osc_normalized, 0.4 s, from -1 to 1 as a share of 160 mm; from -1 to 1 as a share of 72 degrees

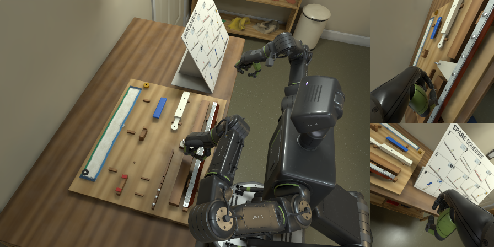R 256 -347 89, 0 1 -100, 98 -20 0, 7, tips 17 31 106, 18 63 108, 6 43 74, -10 40 66, -22 39 60. L 372 100 64, 10 36 -93, -95 31 2, 0, tips 18 -35 106, 19 -54 108, 6 -44 66, -10 -42 59, -21 -40 54. Base. Camera 289 621 945, 13 -59 -79, -96 -27 4

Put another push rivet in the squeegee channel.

[0.000, 0.000, 0.000, 0.000, 0.000, 0.000, 0.84, 0.000, 0.000, 0.000, 0.000, 0.000, 0.000, 0.000, 0.000, 0.000, 0.000, 0.000, 0.000, 0.000, 0.000, 0.000, -0.060, -0.057, -0.068, -0.001, 0.004, 0.001, 1.00, 0.000, 0.000, 0.000, 0.000, 0.000, 0.000, 0.000, 0.000, 0.000, 0.000, 0.000, 0.000, 0.000, 0.000, 0.000, 0.000, 0.000, 0.000]
